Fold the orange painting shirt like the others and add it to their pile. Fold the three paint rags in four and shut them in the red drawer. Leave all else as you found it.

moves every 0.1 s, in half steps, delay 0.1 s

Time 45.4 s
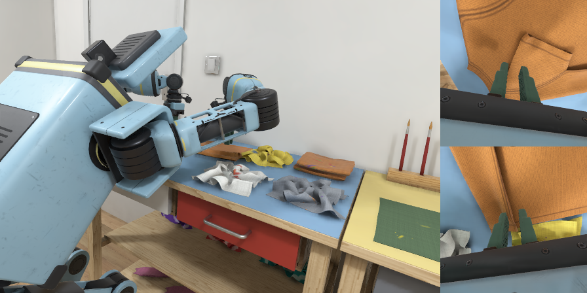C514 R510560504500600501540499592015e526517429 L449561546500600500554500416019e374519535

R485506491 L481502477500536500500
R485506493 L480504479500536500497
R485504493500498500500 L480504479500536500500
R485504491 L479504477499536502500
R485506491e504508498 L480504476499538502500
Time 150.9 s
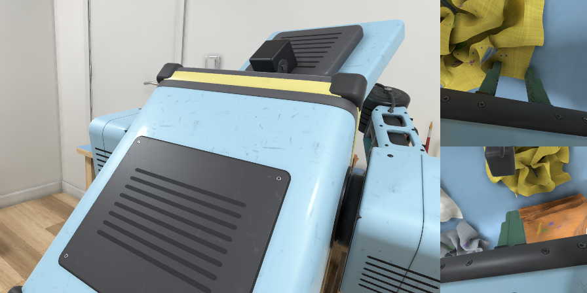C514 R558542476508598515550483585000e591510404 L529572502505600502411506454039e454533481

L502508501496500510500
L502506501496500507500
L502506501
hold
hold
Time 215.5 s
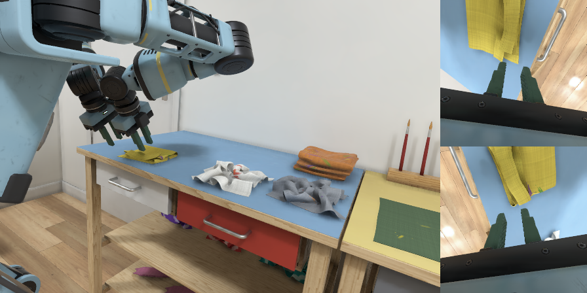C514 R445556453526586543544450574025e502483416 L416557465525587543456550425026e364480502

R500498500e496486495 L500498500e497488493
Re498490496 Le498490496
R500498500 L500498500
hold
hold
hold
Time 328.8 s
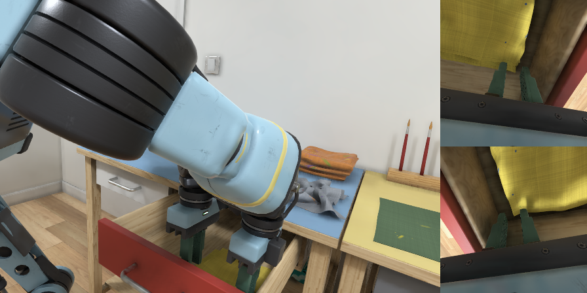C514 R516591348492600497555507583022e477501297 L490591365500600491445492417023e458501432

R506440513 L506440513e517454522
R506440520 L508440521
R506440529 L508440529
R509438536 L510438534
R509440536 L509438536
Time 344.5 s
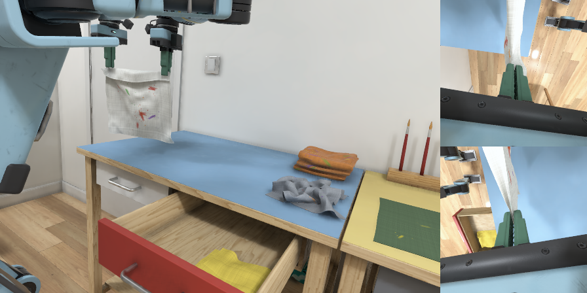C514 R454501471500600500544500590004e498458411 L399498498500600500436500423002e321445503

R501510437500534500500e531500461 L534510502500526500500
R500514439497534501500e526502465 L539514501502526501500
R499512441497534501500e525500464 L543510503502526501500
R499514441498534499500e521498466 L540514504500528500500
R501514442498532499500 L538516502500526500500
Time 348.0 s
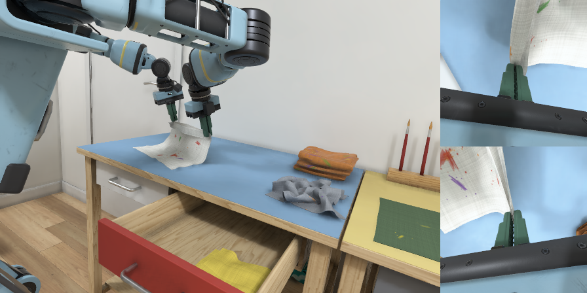C514 R492548478524595520576469558004e509479399 L454546529525595518416530454002e367474502

R506500499496498502500 L491498499500498504500
R504498500494494506500 L489500491498496508500
R505496503492492505500 L490500487498496508500
R503496502492494505500 L487500483496496507500
R493504493494496506500 L480508479495500509500
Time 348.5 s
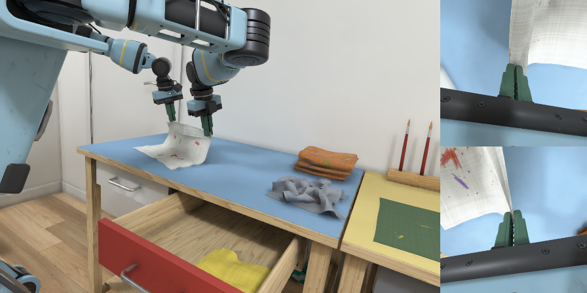C514 R493548479519597517574474562004e509479399 L452546526520597517416526452002e367474502

R482514484493496507500 L474516477495504509500
R478520479493496507500 L471520475495506509500
R478520479494498506500 L471520475496506510500
R476518478494498506500 L471520475496506510500
R476520478493498507500 L471522475495508509500e488500504
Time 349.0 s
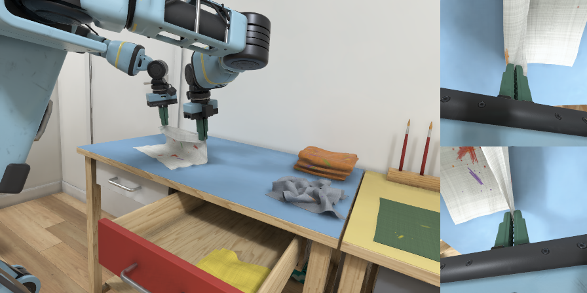C514 R487552474513598512574483565004e509481398 L445550519513598512412517455002e365474503

R476524478493498507500 L471526475493510507500e492502505
R476526478492500509500 L474528477494512510500
R476528478492500509500 L474530477494514510500
R479526480493500507500e497508501 L478528479495512509500
R487516487495500504500 L485520486496508507500
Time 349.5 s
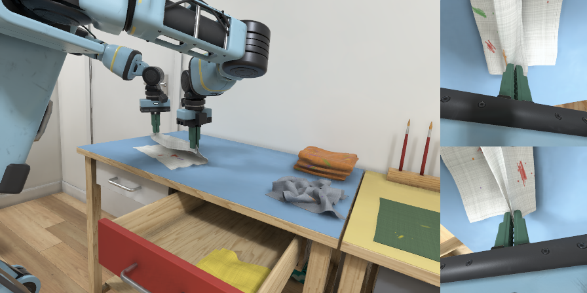C514 R481559468505600505574493567004e509485397 L438558513506600505407507464002e362476504

R495504497
hold
hold
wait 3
R495508490498502503500 L494510494497504501500
R490516482495504504500 L491520488495510504500
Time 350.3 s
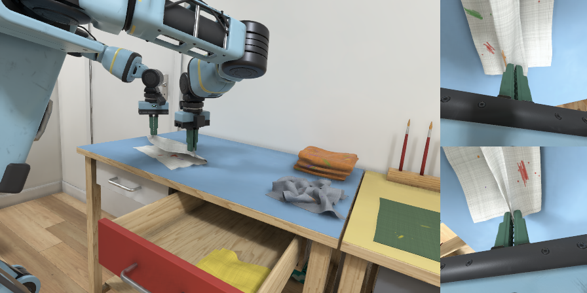C514 R480560467504600504574495567004e508485398 L436559511503600504406505466002e362477504

R487520480495506504500 L489524484496512507500
R487520480497504505500 L489522484497512505500
R489518484498502503500 L490522487498510503500
R490518489 L489520491499508502500
R489518491 L491520492500506500500
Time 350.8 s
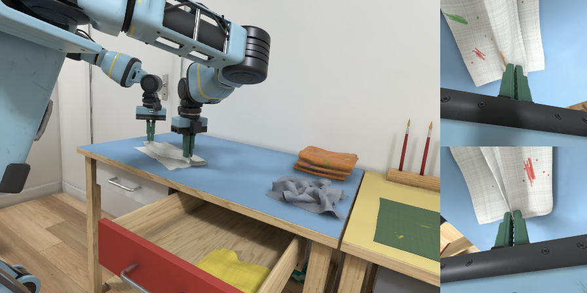C514 R477565462500600501577500564004e509488396 L434565508500600500403500475002e362481503

R491518492 L491520495500506500500
R495520497 L497520498
R502520501 L502520501
R503516502 L503516502
R503512502 L502510504
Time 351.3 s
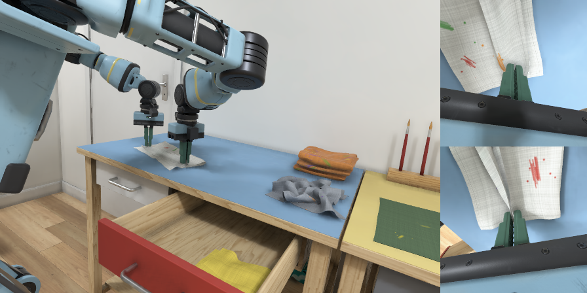C514 R475570461500600500577500564004e508491396 L432570506500600500402500479002e362484503

R503510502 L502506504
R503508502 L502504504
hold
L502504501
hold
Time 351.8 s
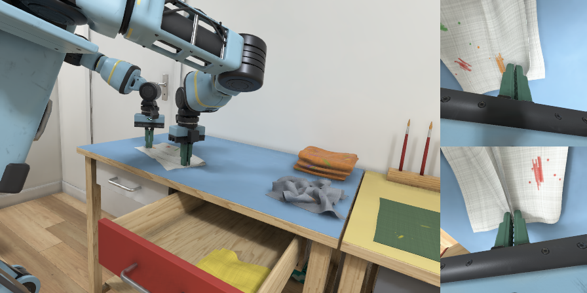C514 R475571462500600500577500564004e508492396 L433572507500600500402500479002e363485502

hold
R501504498500500500505 L496504500500500500507
R498504496500500500513 L493504500500500500514
R494504494 L491504499
R493504493500502500509 L491504499500500500508
R493504493 L489504498
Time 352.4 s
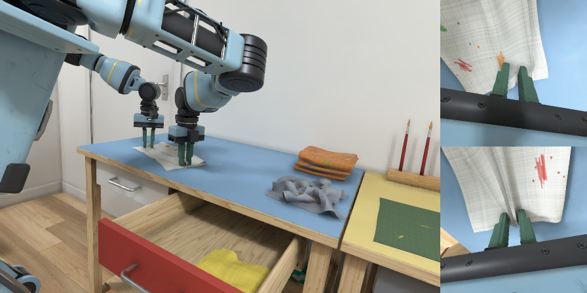C514 R475571461500600501577500564017e508492396 L432572507500600500402500480016e362485503

R493504493499500502509 L489504498500500500507
R494504491 L491504499
R494504491498500499509 L490504501500500500507
R491504492 L488504500
R491504492500500500509 L489504498500500500507
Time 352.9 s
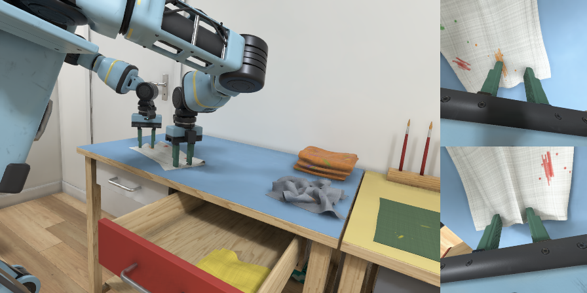C514 R473571459500600500577500564043e508492396 L430572506500600500402500480037e360484504

R494504491 L489504498e495492504
R495504492e502496501 L490504501
L493504500
R498504496 L494504501
hold
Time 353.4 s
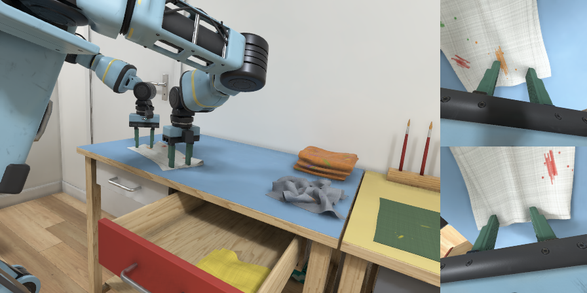C514 R471571458500600501577500564052e508492395 L429572506501600500402501480043e359483504

hold
R501498498 L497496501
R501490498 L497490501
R500484500 L499484502
R500478500 L500480500
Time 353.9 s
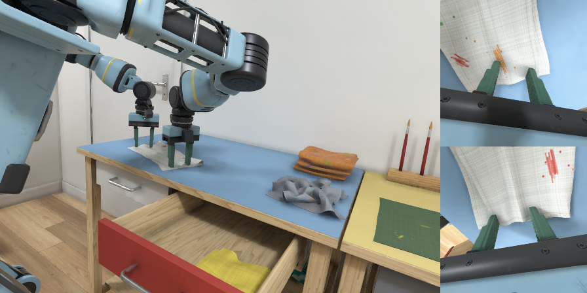C514 R471571458500600500577500564052e509491395 L428571506500600500402500480044e358483505

R501470498500494500500 L499470497500494500500
R501460498500488500496 L500460496500488500500
R503456499500486500500 L499454497499486502500
R501460498497488501500 L498458496499488502500
R501476498500492500500 L498476496500492500500
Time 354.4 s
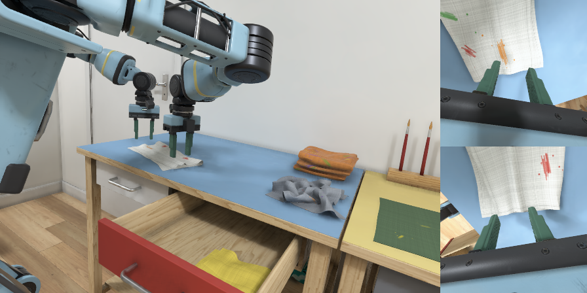C514 R471562457500600501572500569048e510487394 L428561506500600500404500473044e356478506

R500492500500496500500
L500500500
hold
R501500503500500500503 L501500498500498500504
R504498512500492500500 L498498492498484499500
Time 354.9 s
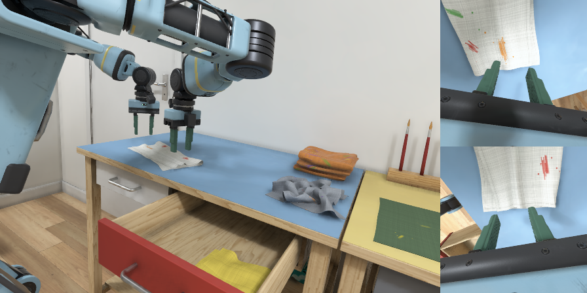C514 R472558457500600500570500572048e511485394 L428558505500600500405500469044e355476506

R506494525500484500506 L494494482498470499504e496490502
R507492530502480501500 L494494480498462499500e494488501
R509494531502480501509 L494494480498460499504e492492502
R509494531502480501500 L494492480498462499500e492494502
R507494530499480502503 L492494479497462501504e492496502
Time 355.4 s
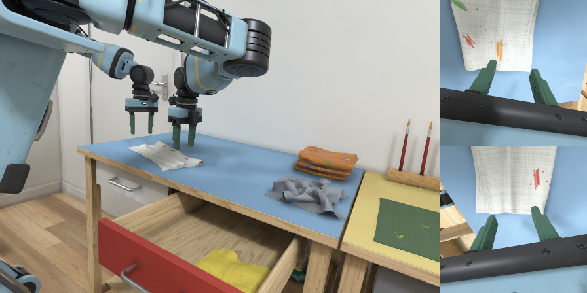C514 R473557464499600501559500581057e509484397 L427557501501600499416501445055e354474506

R509490531500480500500 L494492480497462498500e492494502
R507494530502480501503 L495494478497462498503
R504498528502478501500 L498498480498464499500
R499502528500476500500 L505502480498466499503
R498504527500474500500 L508504479498466499500
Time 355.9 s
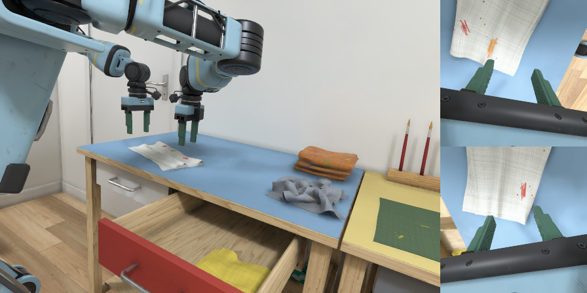C514 R475555472498600501542500591063e506484403 L425555495503600498441500419062e352473507

R496504526502474501505 L509502482500466500500
R496504526502476501500 L509502482501466498500
R496502526500476500503e483496524 L508504479499466497505e508498498
R498502527500476500500 L507504481498466499500
R498502527500476500500 L508502484498466499503
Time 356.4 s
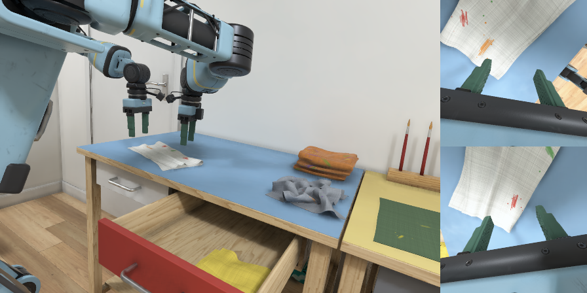C514 R474556479497600500519500598071e501485409 L428556490505600499470501405070e354474506

R496504526499476502500 L507504481499466497500
R496504526502474501505 L508504479499466497500
R496504526502474501500 L507502481500466500500
R496502526500474500500 L509502482500466500500
R491506525500470500500 L513508482499464497500e518502494
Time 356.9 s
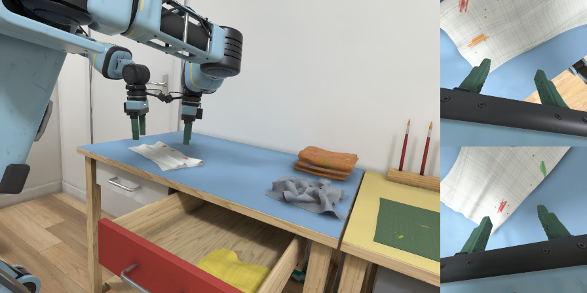C514 R473557486496600500495500600076e496486414 L430557485506600500503500400073e357475506

R485510524500466500500 L519512484500464496503
R484512523500464500500 L520512487502462497500
R483512524500462500500 L521512485502462497500
R483514524500462500500 L521512485502462497500
R483514524502462501500 L521512485500462496500
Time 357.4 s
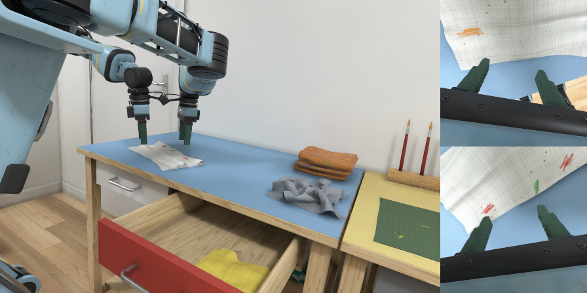C514 R470560493497600498463501593076e487488421 L435560480508600504537501407076e362477504

R484512523503462499500 L521512485500462496500
R485510521501464498500 L518512485501466498500e526508488
R492508514500478500500 L511508490501478498500e517500492
hold
R500500500
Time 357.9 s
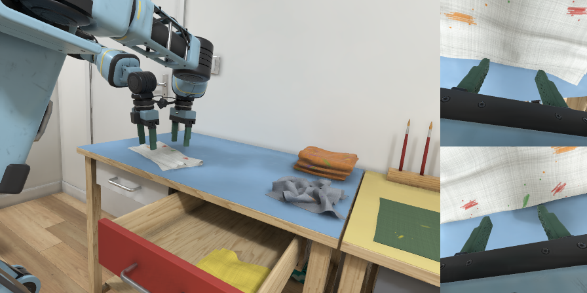C514 R466563498497600497436500577076e479490426 L439563477509599508564500423076e368479501

hold
R500502500 L500502500
R501518494 L500518500
R503534488e506512494 L500536500
R504534490e502510497 L500534500
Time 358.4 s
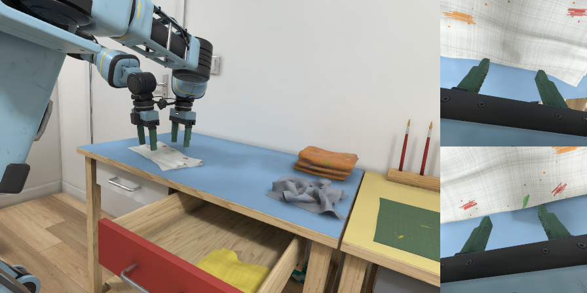C514 R466564498497600498436500577076e479491426 L439564477510599508564500423076e368480501

R501520498 L500520500
R497514501 L500514500
R498516499 L501516498
R500516500 L501516498
R500514500 L500512500
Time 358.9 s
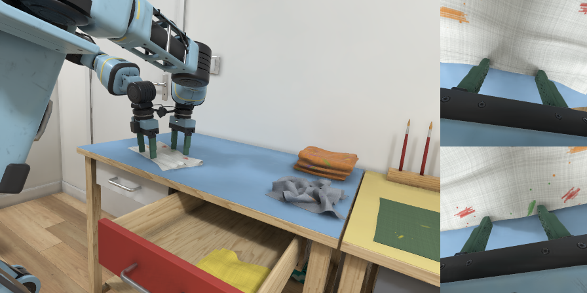C514 R466571497497600498436500577076e478494425 L440571477510599508564500423076e369484500

R500508500 L500508500500500500497
L500506500500500500509
hold
hold
hold
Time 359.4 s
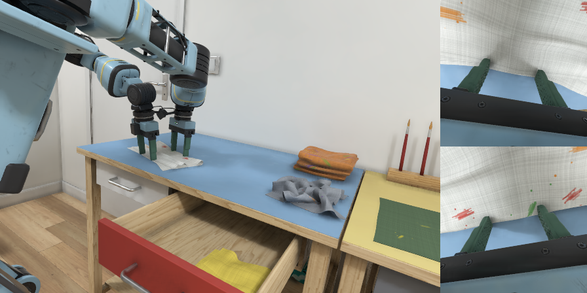C514 R466572497497600498436500577076e477494425 L440572476510599508564500423075e370485500

L499506502
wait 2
R500506500500500500490 L498506503499500502490
R499506502500500500490 L498506503499500502490
R499506502500500500490 L496506502500500500490
R499506502500500500490 L496506502500500500490
R499506502500500500490 L496506502500500500490
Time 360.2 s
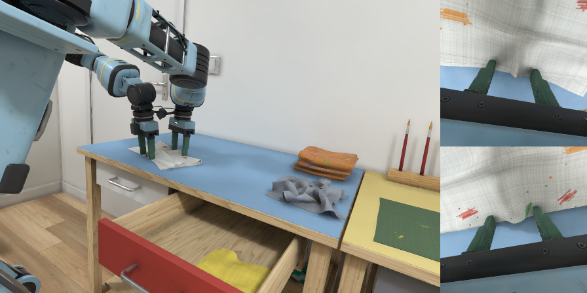C514 R466572497497600498436500577057e477494426 L439572477510599508564500423056e369485500

R499506502500500500490 L498506503499500502490
R498506503500500500490 L497506505499500502490
R498506503500500500490 L497506505500500500490
R498506503500500500490 L496506502500500500490
R499506502498500499490 L496506502500500500490
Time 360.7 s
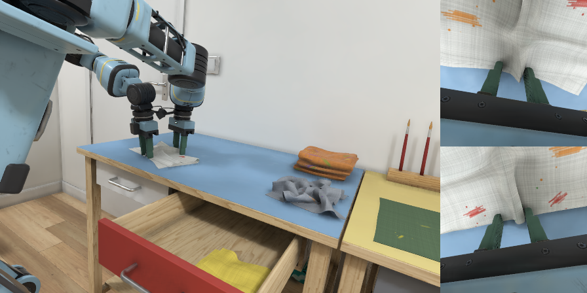C514 R465572498497600498436500577033e476494426 L439572478510599508564500423030e369485500

R497506501500498500490 L496506502499500502491
R497508501500498500490 L496506502499500502490
R499508502500500500490 L498506503500500500490
R498508503500500500491 L498506503500500500492
R498508503500500500493 L495506504499500502494
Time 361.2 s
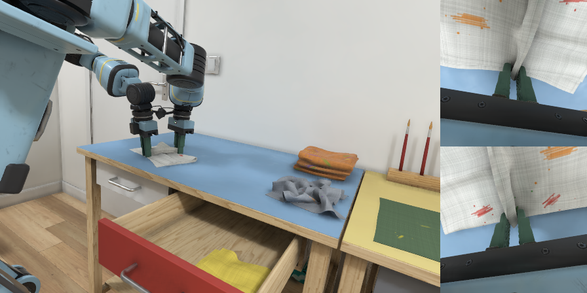C514 R465572498497600498436500577009e475495427 L439572478510599508564500423010e368485500

L495506504499500502495
hold
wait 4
R500498500 L496500502
R500490500 L496492502
R500482500 L498486503
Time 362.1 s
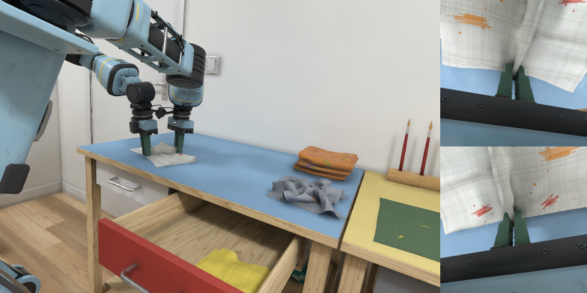C514 R464571499497600498436500577005e475495427 L438571478509599508564500423006e368485501

R500476500500502500500 L497480501500500500490
R499466497500504500500 L497468498500504500500e497474505
R497456493500508500500 L497456498499508502500
R499450490500510500500 L496450500498510503500
R499450490500510500500 L494448499498510503500
